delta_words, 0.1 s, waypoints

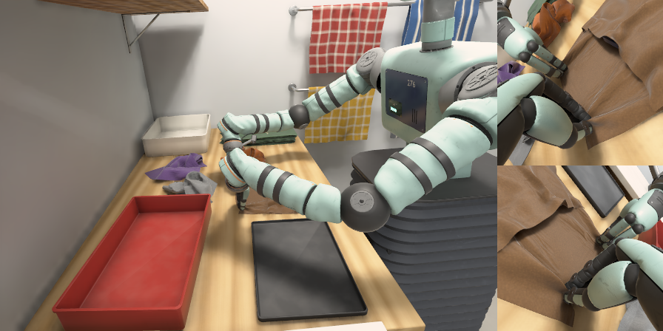R -49 465 832, 0 100 0, 12 0 -99, 0, tips 12 32 105, 18 40 105, 5 41 106. L -39 467 709, 0 100 0, 12 0 -99, 0, tips 10 -37 102, 14 -46 104, 4 -45 104. Base. Camera 1258, -2 43 90, 100 5 0

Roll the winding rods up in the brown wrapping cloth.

R right 2 up 8 tipaway 0t504529486i498482490m499490494 L right 2 up 7 tipaway 0t505481491i502514494m500505498 B500500500
